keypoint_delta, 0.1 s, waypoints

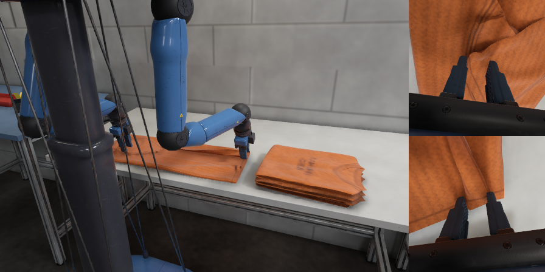R 155 570 1123, 13 93 34, 35 -36 86, 30. L -371 559 1200, 7 98 17, 36 -18 91, 30. Base. Camera 599, -1 40 92, 100 3 0

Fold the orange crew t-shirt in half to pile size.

R507495516487502470485518466 L503499507493506478495498486 B500500500
